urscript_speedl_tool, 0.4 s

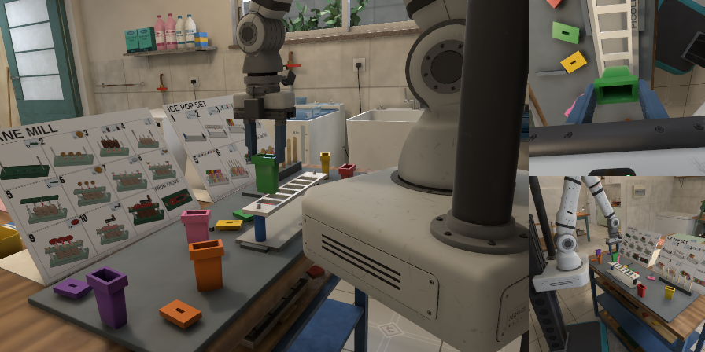R -5 167 759, -1 100 0, 86 1 -51, 51. Base. Camera 1171, -1 26 96, 100 5 0

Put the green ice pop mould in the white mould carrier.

speedl(in_tool([0.003, 0.001, 0.028, 0.00, 0.00, 0.00]), a=5)
rq_move(157)
set_base([0.000, 0.000, 0.000])
